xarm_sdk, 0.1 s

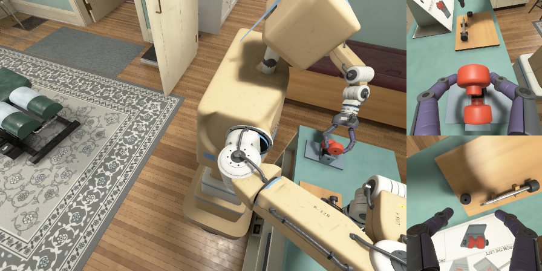R 405 -228 950, 21 0 -98, 39 92 8, 72, tips 0 -44 146, 0 44 147. L 399 105 965, 3 -74 -67, -100 4 -8, 49, tips 0 32 146, 0 -33 147. Base. Camera 8 -492 1656, -19 54 -82, 93 35 2
right.set_servo_cartesian([405.4, -227.6, 950.2, 175.2, 11.1, 155.8])
right.set_gripper_position(486)
right.move_thumb(0.0, -44.5, 145.7)
right.move_index(0.0, 44.2, 146.6)
left.set_servo_cartesian([399.2, 105.0, 964.9, -172.8, -47.7, -97.6])
left.set_gripper_position(328)
left.move_thumb(0.0, 32.0, 145.7)
left.move_index(0.0, -33.3, 146.6)
base.move(0.0, 0.0, 0.0)

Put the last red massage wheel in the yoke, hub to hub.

right.set_servo_cartesian([405.3, -245.2, 938.9, 179.7, 12.6, 160.3])
right.move_thumb(0.0, -44.6, 145.7)
right.move_index(0.0, 44.1, 146.6)
left.set_servo_cartesian([398.9, 105.2, 965.0, -172.8, -47.8, -97.6])
left.set_gripper_position(231)
left.move_thumb(0.0, 3.2, 135.9)
left.move_index(0.0, 8.4, 129.8)
base.move(0.1, 0.1, 0.0)
